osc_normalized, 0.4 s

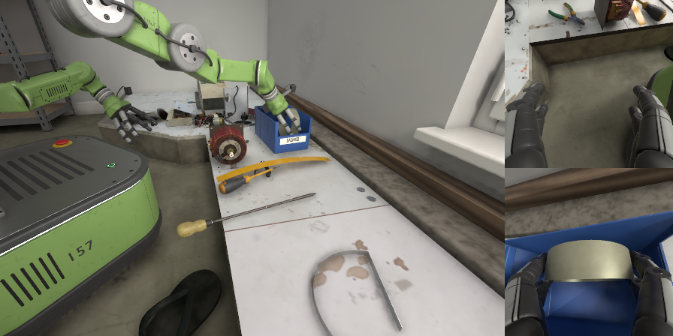R 756 -315 81, 57 -23 -79, -63 -74 -24, 113, tips 18 -65 148, 18 64 148, -18 65 148, -18 -65 148. L 384 103 80, 29 -58 -76, -87 -49 5, 126, tips 18 74 147, 18 -74 147, -18 -74 147, -18 74 147. Camera -90 -677 374, 74 47 -48, 53 -85 -1

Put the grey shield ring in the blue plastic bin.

[0.004, 0.001, -0.036, 0.000, 0.000, 0.000, -0.56, 0.000, 0.000, 0.000, 0.000, 0.000, 0.000, 0.000, 0.000, 0.000, 0.000, 0.000, 0.000, 0.000, 0.000, 0.000, 0.000, 0.000, 0.000, -1.00, 0.000, 0.000, 0.000, 0.000, 0.000, 0.000, 0.000, 0.000, 0.000, 0.000, 0.000, 0.000]
